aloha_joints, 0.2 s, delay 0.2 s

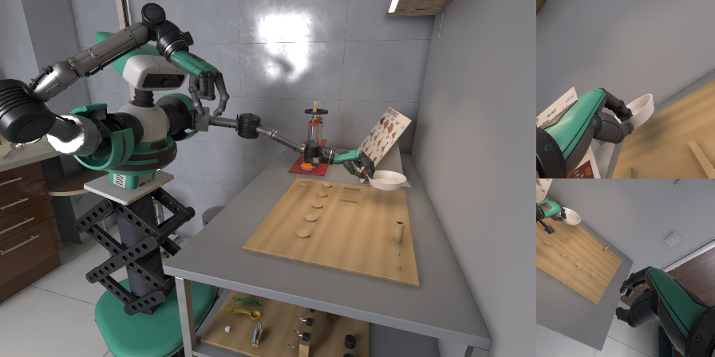R joints 152 64 -93 111 -85 93 -134, 469 -238 351, 6 0 -100, 100 1 6, 27, tips 14 26 124, 24 68 125, 7 68 125, -10 40 66, -22 39 60. L joints 95 27 -93 55 -5 -28 97, 855 185 84, 71 0 -71, -71 0 -71, 0, tips 15 -38 124, 24 -52 125, 7 -54 125, -10 -41 57, -22 -41 52. Torso joints 163. Base. Camera 824 -885 447, -29 89 -35, 95 31 0
[1.652, 0.472, -1.628, 0.961, -0.079, -0.491, 1.687, 0.00, 0.015, -0.038, 0.124, 0.024, -0.052, 0.125, 0.007, -0.054, 0.125, -0.010, -0.041, 0.057, -0.022, -0.041, 0.052, 2.648, 1.120, -1.616, 1.935, -1.482, 1.626, -2.330, 0.28, 0.014, 0.026, 0.124, 0.024, 0.068, 0.125, 0.007, 0.068, 0.125, -0.010, 0.040, 0.066, -0.022, 0.039, 0.060, 0.163, 0.000, 0.000, 0.000]

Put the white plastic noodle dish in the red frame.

[1.682, 0.507, -1.630, 1.029, -0.033, -0.512, 1.648, 0.00, 0.017, -0.054, 0.118, 0.022, -0.045, 0.122, 0.006, -0.046, 0.121, -0.011, -0.042, 0.056, -0.022, -0.042, 0.051, 2.649, 1.121, -1.615, 1.936, -1.481, 1.627, -2.330, 0.28, 0.015, 0.027, 0.124, 0.024, 0.068, 0.125, 0.007, 0.068, 0.125, -0.010, 0.040, 0.066, -0.021, 0.039, 0.060, 0.163, 0.000, 0.000, 0.000]
